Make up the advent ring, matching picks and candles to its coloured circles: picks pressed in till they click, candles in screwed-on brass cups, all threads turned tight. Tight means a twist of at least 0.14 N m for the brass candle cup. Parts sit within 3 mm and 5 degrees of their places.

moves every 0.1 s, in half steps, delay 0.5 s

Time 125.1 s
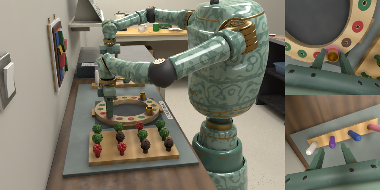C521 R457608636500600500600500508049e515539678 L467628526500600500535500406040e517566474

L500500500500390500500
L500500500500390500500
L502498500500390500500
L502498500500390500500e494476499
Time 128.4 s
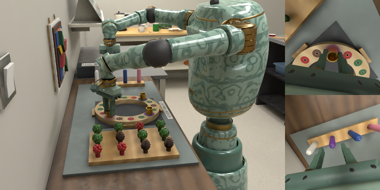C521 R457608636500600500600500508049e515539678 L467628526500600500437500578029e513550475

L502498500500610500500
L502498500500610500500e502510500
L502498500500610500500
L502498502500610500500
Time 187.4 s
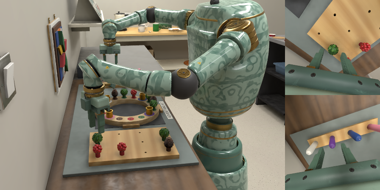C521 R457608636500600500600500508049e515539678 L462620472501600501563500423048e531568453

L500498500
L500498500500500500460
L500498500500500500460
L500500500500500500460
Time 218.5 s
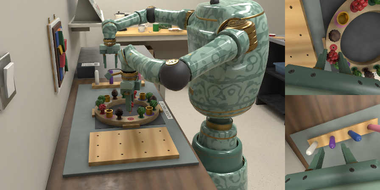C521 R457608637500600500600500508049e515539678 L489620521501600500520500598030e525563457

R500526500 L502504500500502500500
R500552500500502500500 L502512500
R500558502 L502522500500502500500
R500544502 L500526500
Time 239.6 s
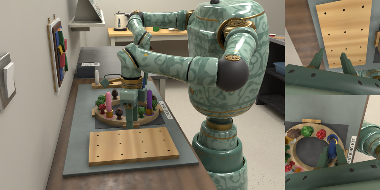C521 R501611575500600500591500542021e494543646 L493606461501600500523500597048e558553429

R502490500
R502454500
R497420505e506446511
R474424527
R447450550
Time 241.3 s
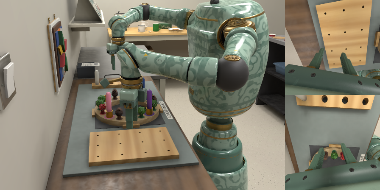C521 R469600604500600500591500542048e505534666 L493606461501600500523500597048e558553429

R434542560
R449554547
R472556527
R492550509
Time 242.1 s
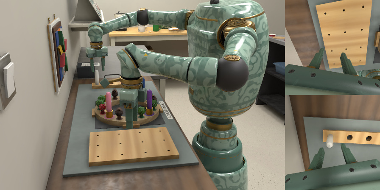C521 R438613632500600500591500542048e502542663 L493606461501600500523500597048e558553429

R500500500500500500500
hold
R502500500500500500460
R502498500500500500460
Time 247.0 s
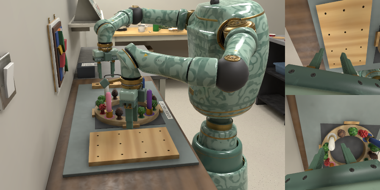C521 R460598570499600500591500540048e491536634 L493606461501600500523500597048e558553429

R520504600
R520504600
R520506598
R517504585
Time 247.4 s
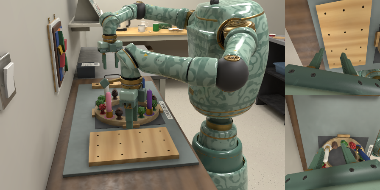C521 R463594589500600500592500540048e497531651 L493606461501600500523500597048e558553429

R513502566
R510502541
R505500517
hold
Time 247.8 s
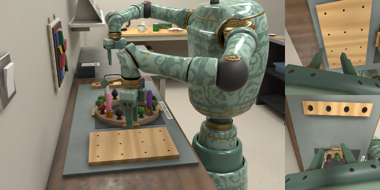C521 R467595611500600500592500540048e507531669 L493606461501600500523500597048e558553429

R500500500
hold
hold
hold
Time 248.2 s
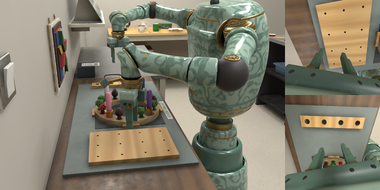C521 R470596623500600500592500540048e516533679 L493606461501600500523500597048e558553429

hold
hold
hold
hold
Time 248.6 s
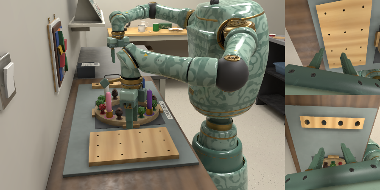C521 R470596623500600500592500540048e516533679 L493606461501600500523500597048e558553429

hold
hold
hold
hold
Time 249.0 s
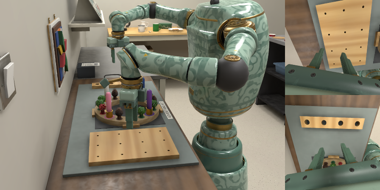C521 R470596623500600500592500540048e516533679 L493606461501600500523500597048e558553429

done
